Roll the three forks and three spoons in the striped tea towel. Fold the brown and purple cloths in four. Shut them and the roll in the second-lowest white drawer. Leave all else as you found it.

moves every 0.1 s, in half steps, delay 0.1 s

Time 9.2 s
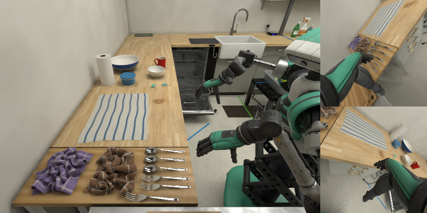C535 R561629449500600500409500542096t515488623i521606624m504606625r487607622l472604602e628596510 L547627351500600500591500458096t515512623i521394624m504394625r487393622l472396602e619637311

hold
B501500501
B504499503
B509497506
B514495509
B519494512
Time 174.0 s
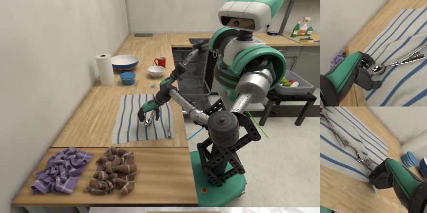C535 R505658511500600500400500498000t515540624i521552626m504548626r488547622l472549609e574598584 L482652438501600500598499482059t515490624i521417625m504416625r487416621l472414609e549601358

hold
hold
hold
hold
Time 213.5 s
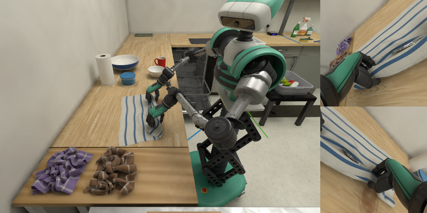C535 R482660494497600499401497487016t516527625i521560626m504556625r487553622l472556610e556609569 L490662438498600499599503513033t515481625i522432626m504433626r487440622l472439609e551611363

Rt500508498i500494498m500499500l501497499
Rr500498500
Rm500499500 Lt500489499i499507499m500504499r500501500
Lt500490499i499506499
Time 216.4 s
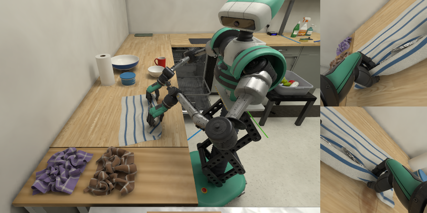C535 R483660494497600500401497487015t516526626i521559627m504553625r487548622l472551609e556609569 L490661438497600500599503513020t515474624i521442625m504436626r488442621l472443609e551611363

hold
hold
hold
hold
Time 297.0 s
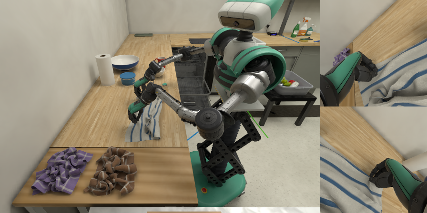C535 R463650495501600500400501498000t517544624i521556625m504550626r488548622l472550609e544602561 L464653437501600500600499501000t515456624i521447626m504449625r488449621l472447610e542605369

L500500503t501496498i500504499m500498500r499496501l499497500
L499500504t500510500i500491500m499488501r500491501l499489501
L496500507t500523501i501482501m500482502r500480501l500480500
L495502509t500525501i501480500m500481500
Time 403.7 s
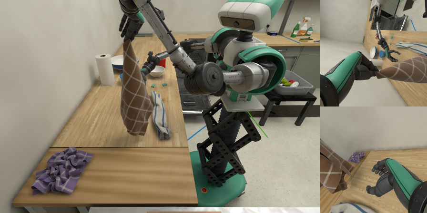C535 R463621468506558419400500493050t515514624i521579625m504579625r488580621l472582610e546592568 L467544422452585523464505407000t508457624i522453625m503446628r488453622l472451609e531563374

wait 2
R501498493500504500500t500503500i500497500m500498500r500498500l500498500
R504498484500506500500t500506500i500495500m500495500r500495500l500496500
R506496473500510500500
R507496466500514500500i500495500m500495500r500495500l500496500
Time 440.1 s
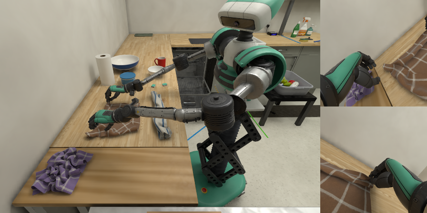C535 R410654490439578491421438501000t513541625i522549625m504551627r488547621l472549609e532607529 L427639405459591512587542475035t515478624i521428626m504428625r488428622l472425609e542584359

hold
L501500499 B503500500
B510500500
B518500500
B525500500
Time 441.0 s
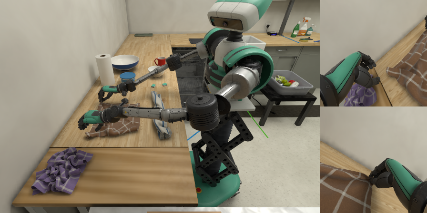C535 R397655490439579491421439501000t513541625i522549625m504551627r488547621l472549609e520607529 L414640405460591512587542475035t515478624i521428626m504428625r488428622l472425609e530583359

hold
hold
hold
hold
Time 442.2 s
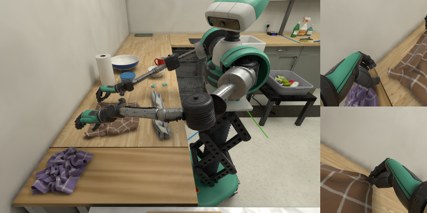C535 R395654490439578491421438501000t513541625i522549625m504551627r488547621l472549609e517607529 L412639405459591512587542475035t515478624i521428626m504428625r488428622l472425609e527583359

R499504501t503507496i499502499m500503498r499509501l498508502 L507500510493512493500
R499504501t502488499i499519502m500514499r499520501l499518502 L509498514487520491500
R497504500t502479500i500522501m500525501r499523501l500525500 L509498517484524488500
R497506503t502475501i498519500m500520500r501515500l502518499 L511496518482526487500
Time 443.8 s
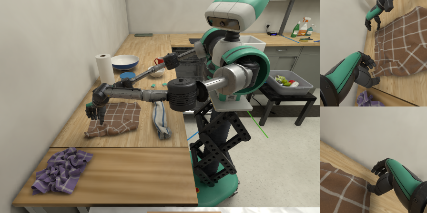C535 R394653492443582493418443501040t515520624i521575625m504575626r488575622l472577609e516604529 L421640419486598484554494416036t515478624i521427626m504427626r488428622l472425609e515576375

R507474501502502491500 L511510526480526495500
R507476501502502491500 L512512525477526495500
R509478502502502491500 L511510524477528495500
R510482504502502491500 L511512524479528494500
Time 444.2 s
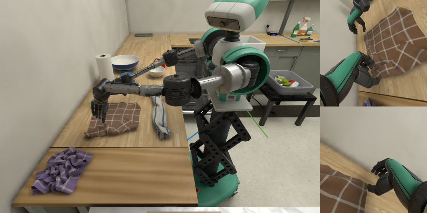C535 R396648492448585495415448502040t515520624i521575625m504575626r488575622l472577609e515600533 L423642424485595472536479409036t515478624i521427626m504427626r488428622l472425609e512576382

R513484501502500491500 L511514521480526495500
R518490501502500486500 L509514519481524497500
R528498502503502479500 L508514515483522498500
R551504501503502473500e501474531 L509516514486518498500e494496524
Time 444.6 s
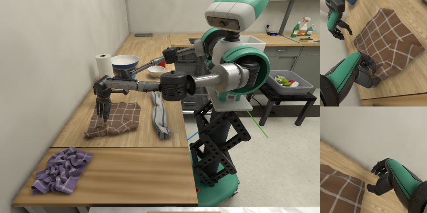C535 R399645493454589497411454502040t515520624i521575625m504575626r488575622l472577609e514597537 L425645428482591462517464408036t515478624i521427626m504427626r488428622l472425609e509577390

R574508503503500467500 L509520514489514500500
R589516501503500464500 L509522514489514500500
R592522500503500462500 L509526511489514500500
R575530501501500463500 L506530508490514502500
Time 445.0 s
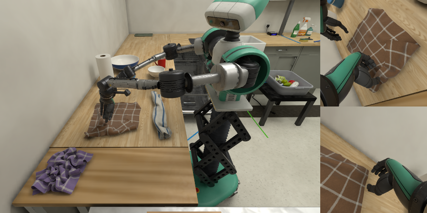C535 R413647493474596499404474502040t515520624i521575625m504575626r488575622l472577609e516593545 L426649430478587456506456411036t515478624i521427626m504427626r488428622l472425609e508577394

R554536501501500466500 L503534503492512500500
R531544499502500474500 L501534499
R514544499502500483500 L498528496497502500500
R503530500e495504487 L500516497
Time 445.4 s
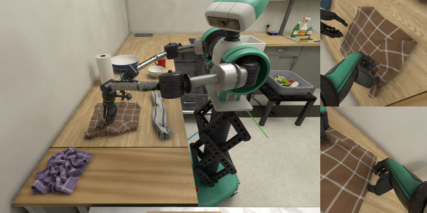C535 R426655493496600500400496502040t515520624i521575625m504575626r488575622l472577609e517593547 L427655431474584452499450413036t515478624i521427626m504427626r488428622l472425609e508580397

R500510500500500497500 L501504499
hold
hold
hold
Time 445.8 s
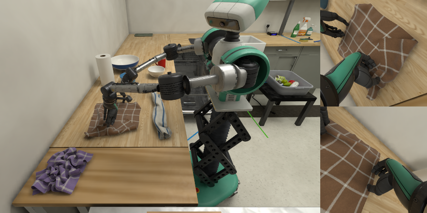C535 R426659493500600500400500501040t515520624i521575625m504575626r488575622l472577609e516594545 L427657431473584452499450414036t515478624i521427626m504427626r488428622l472425609e508581397

hold
L500500497
L500500492
L500502489
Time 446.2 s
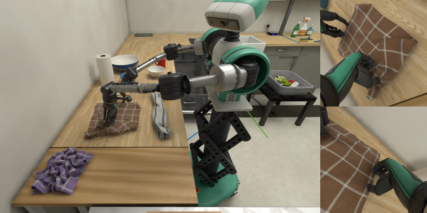C535 R426659493500600500400500501040t515520624i521575625m504575626r488575622l472577609e516594545 L427657430473584452499450413036t515478624i521427626m504427626r488428622l472425609e508581397

L499502486
L499502486
L499500486
L500500489
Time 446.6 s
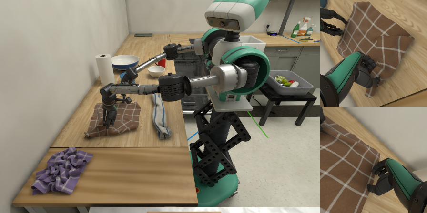C535 R426659493500600500400500501040t515520624i521575625m504575626r488575622l472577609e516594545 L427658427473584452499450413036t515478624i521427626m504427626r488428622l472425609e508582396

L500500492
L500500494
L500500497
hold
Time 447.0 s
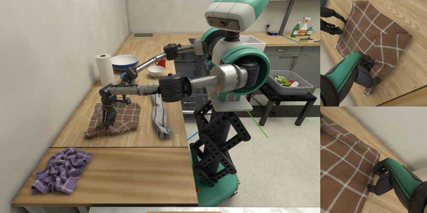C535 R426659493500600500400500501040t515520624i521575625m504575626r488575622l472577609e516594545 L426658426473584452499450413036t515478624i521427626m504427626r488428622l472425609e508582395

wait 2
Lt500497500i500504500m500504500r500503500l501503500
Lt500495500i500507500m500506500r500505500l501505500
Lt500495500m500506500r500505500l500505500
Lt500495500i500507499m500506499r500505500l500505500
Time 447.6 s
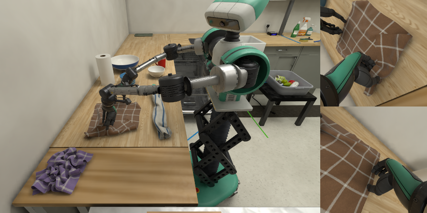C535 R426659493500600500400500501040t515520624i521575625m504575626r488575622l472577609e516594545 L426658426473584452499450413028t515475624i521432626m504432626r488431622l473429609e508582395

Lt500496500i500507500m500506500r500505500l500505500
Lt500496500m500506500r500505500l500505500
Lt500496500i500505500m500505500r500505500l500505500
Lt500496500i500507500m500506500r500505500l500505500
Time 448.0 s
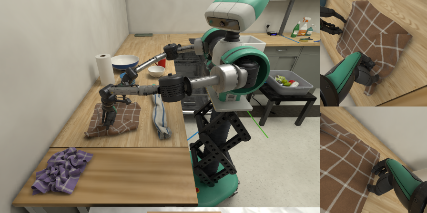C535 R426659493500600500400500501040t515520624i521575625m504575626r488575622l472577609e516594545 L426658426473584452499450413016t515470624i521440626m504439626r488437622l472435609e508582395

Lt500495500i500506500m500506500r500505500l500505500
Lt500495500i500506500m500506500r500505500l500505500
Lt499495500i500507499m500506499r500505500l500505500
Lt499495500i500507499m500506500r500505500l500505500
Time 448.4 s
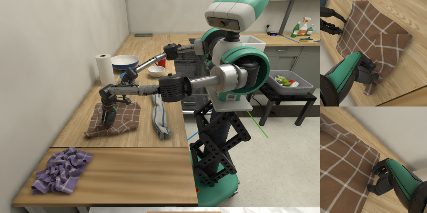C535 R426659493500600500400500501040t515520624i521575625m504575626r488575622l472577609e516594545 L426658426473584452499450413003t516464625i521446626m504446626r488443622l472441609e508582395

Lt500495500i500506499m500506500r500505500l500505500
Lt500493500m500505500r500505500l500505500
Lt500495499i500503499m500502499r500506500l500506500
Lt501487496i499508497m500503498
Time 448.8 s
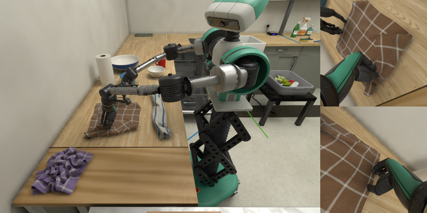C535 R426659493500600500400500501040t515520624i521575625m504575626r488575622l472577609e516594545 L426658426473584452499450413000t515463626i521449626m504451626r488449622l472447609e508582395

Lt502479492i499512495m501506497
Lt503475490i498515494m501507497
hold
hold
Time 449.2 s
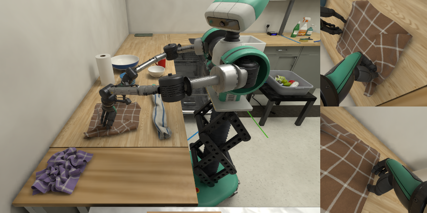C535 R426659493500600500400500501040t515520624i521575625m504575626r488575622l472577609e516594545 L426658426473584452499450413000t514462625i520449626m505452626r488453622l472451609e508582395

hold
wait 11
R500504500
R499508501
R499508501
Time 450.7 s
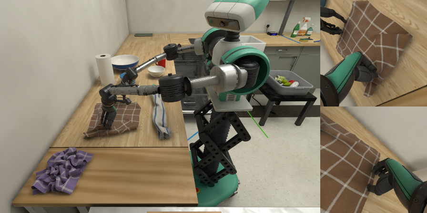C535 R426659493500600500400500501040t515520624i521575625m504575626r488575622l472577609e516594545 L426658426473584452499450413000t513463625i518449625m505453626r488453622l472451609e508582395

hold
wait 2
R500500500
R500504500
R501506499
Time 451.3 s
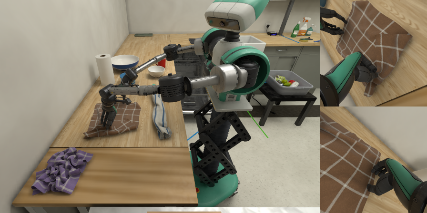C535 R426660493500600500400500501040t515520624i521575625m504575626r488575622l472577609e516595545 L426658426473584452499450413000t513463625i518449625m505453626r488453622l472451609e508582395

R501508499
R500508500
R500510500
hold
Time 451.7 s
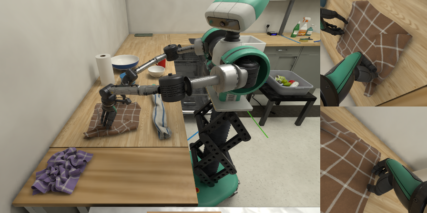C535 R426661493499600500400499501040t515520624i521574625m504574625r488575622l472577609e516595544 L427658426473584452499450413000t513463625i518449625m505453626r488453622l472451609e508582395

R503512500i501500500
hold
R501510501
Rt500500501
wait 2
Rt500499500
Ri500501501
Rt500506499i500496500m500495500r500495500l500495500
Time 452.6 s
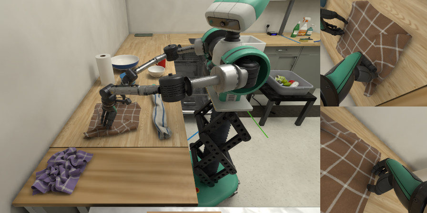C535 R426661493500600500400500501040t515520625i521574625m504574625r488575622l472577609e516595544 L427658426473584452499450413000t513463625i518449625m505453626r488453622l472451609e508582395

Rt500505500i500495500
Ri500495500m500495500r500495500l500495500
Rt500504500i500495500m500495500r500495500l500495500
R501510501t501505500i500495500m500495500r500495500l500495500
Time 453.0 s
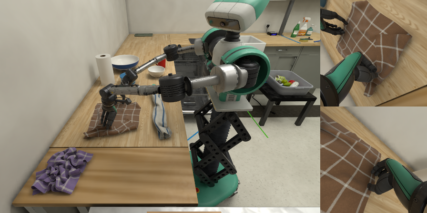C535 R426661493499600500400499501032t514523624i521570625m504569625r488569622l472571609e516595544 L427658426473584452499450413000t513463625i518449625m505453626r488453622l472451609e508582395

Ri500495500m500495500r500495500l501495500
Rt501505500i500495500m500495500r500495500l501494500
Rt500506500i500495500m500495500r500495500l500495500
Rt500506500i500494500m500495500r500495500l500495500
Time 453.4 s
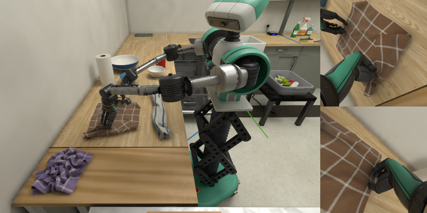C535 R426661493500600500400500501023t515526625i521564626m504563625r488563622l473564609e516595544 L427658426473584452499450413000t513463625i518449625m505453626r488453622l472451609e508582395

R501508501t500506500i500494500m500495500r500495500l500495500
Rt500506500i500494500m500495500r500495500l500495500
R500510503t501506500i500494500m500495500r500495500l500495500
Rt501507500i500494500m500495500r500495500l500495500
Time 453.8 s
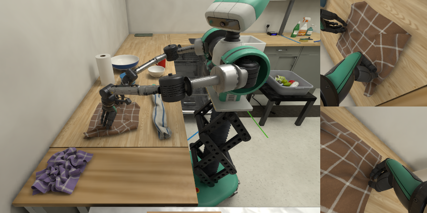C535 R426661493500600500400500501011t514532625i521558626m504557625r488557622l472558609e516595544 L427658426473584452499450413000t513463625i518449625m505453626r488453622l472451609e508582395

Rt501508499i500493499m500495500r500495500l500494500
Rt500508499i500493499m500495500r500495500l500494500
R501510501t500508499i500493499m500495500r500495500l500495500
Rt500503499m500495499r500495500
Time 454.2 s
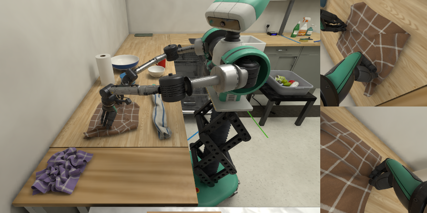C535 R426661493500600500400500501001t515536625i522552626m504551626r488551622l472551610e516595544 L427658426473584452499450413000t513463625i518449625m505453626r488453622l472451609e508582395

Rt501511497i499494498m500497499
Rt502519493i498490496m501495497
Rt503526491i498487495m501494497
hold
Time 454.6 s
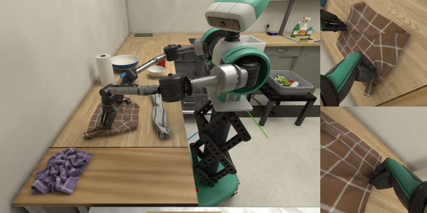C535 R426661492500600500400500501000t514537625i521550625m504549625r488547622l472549609e516595544 L427658426473584452499450413000t513463625i518449625m505453626r488453622l472451609e508582395

Rt503524491
Rt503524491i498488495m500493497
R499510504
hold
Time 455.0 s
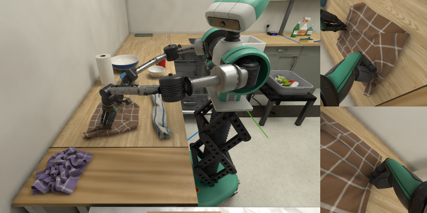C535 R426661492500600500400500501000t514538625i521549625m504549626r488547622l472549609e516595544 L427658426473584452499450413000t513463625i518449625m505453626r488453622l472451609e508582395

R499510504500502500500
hold
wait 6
R502508504
hold
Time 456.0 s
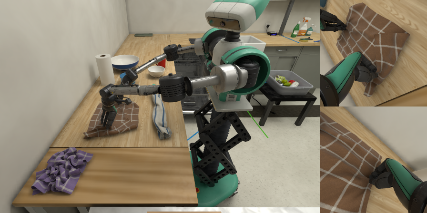C535 R426661492499600500400499502000t514539625i521549625m503549626r488547622l472549609e516595544 L427658426473584452499450413000t513463625i518449625m505453626r488453622l472451609e508582395

R499510504
hold
R500510503
hold
hold
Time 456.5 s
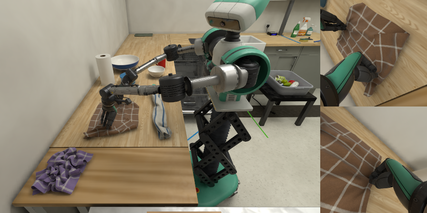C535 R426661492499600500400499502000t514539625i521549625m503549626r488547622l472549609e516595544 L427658426473584452499450413000t513463625i518449625m505453626r488453622l472451609e508582395

L500490497508500500500
R500508503 L498476493517500499500
R500506503 L498460485524500500500e507484457
R500504503501500499500 L496452480530500500500
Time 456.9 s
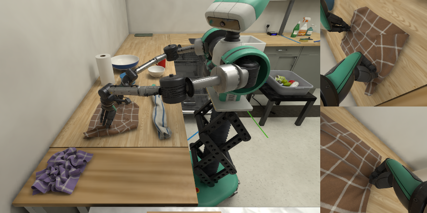C535 R426661492500600500400500502000t514539625i521549625m503549626r488547622l472549609e516595544 L427655425474587459499457410000t513463625i518449625m505453626r488453622l472451609e509581391

R499500504 L498450476534500499500
R500498503 L499458475534500499500
R500494503 L500464470534500499500
R500490500 L500468465535500497500
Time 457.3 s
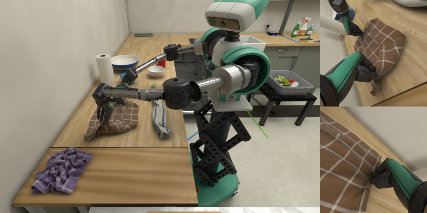C535 R426660493500600500400500502000t514539625i521549625m503549626r488547622l472549609e516595545 L426645421474594480499479402000t512463625i518449625m505453626r488453622l472451609e512580381

R500486500 L500474459535500497500
R500484500 L500478459535500497500
R500482500 L500478462534500496500
R500480500 L499478466534500496500
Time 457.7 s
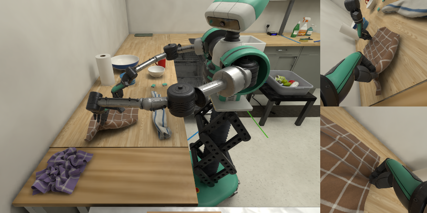C535 R426658493500600500400500502000t514539625i521549625m503549626r488547622l472549609e516594545 L426640414476597505498504400000t512462625i518449626m505452626r488453622l472451609e515583375

R500474500 L499478475528500496500
R501468501 L502476480520502496500
R504460501 L505474486515502495500
R507452501 L505472488515502495500
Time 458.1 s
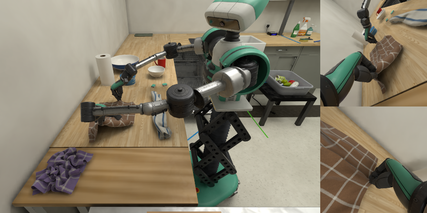C535 R426652493500600500400500502000t514539625i521549625m503549626r488547622l472549609e516592546 L426635409479595523498523403000t512462625i518449626m505452626r488453622l472451609e515585377

R508444500 L507472490515500495500
R510442498e499472513 L508472491514500497500
R510442498e499468513 L509472490514500497500
R510446498 L508470491514502497500
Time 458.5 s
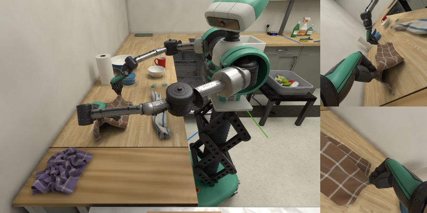C535 R428640493500600500400500502000t514539625i521549625m503549626r488547622l472549609e516588549 L428629408482593533498533406000t512462625i518449626m505452626r488453622l472451609e514585378

R507446501 L507470493511502497500
R506448500 L507470498506502497500
R507450501 L507470498503500497500
R507450498 L508470497503500497500
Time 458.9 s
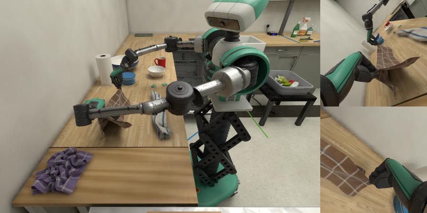C535 R429630493500600500400500502000t514539625i521549625m503549626r488547622l472549609e516583551 L429623407484591539498539408000t512462625i518449626m505452626r488453622l472451609e514583378

R507448498 L507470495506502497500
R507450498 L507470498506502497500
R506458500 L506474500
R504472501 L504482498501500499500
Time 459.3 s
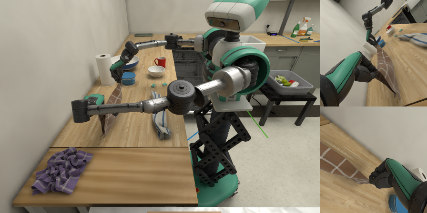C535 R431619492500600500400500502000t514539625i521549625m503549626r488547622l472549609e516579552 L431617406486590542499542409000t512462625i518449626m505452626r488453622l472451609e514581377

R501484501 L503490500
hold
R500500500
hold
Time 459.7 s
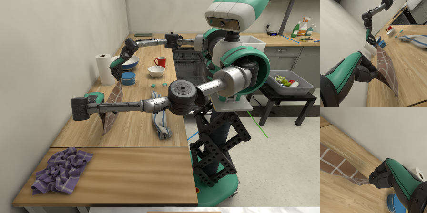C535 R431616493500600500400500502000t514539625i521549625m503549626r488547622l472549609e516577552 L431615406487590542499543410000t512462625i518449626m505452626r488453622l472451609e515581375

hold
hold
hold
hold
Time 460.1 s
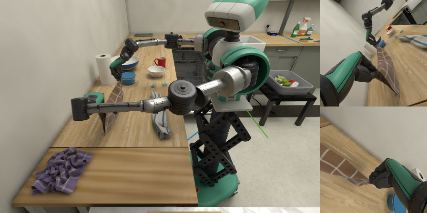C535 R431616492500600500400500502000t514539625i521549625m503549626r488547622l472549609e516578552 L431615406487590542499543410000t512462625i518449626m505452626r488453622l472451609e515581375

hold
hold
hold
hold
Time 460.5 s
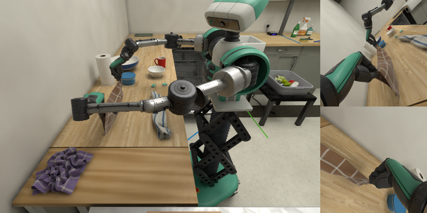C535 R431617492500600500400500502000t514539625i521549625m503549626r488547622l472549609e516578552 L431615406487590542499543410000t512462625i518449626m505452626r488453622l472451609e515581375

hold
hold
hold
hold
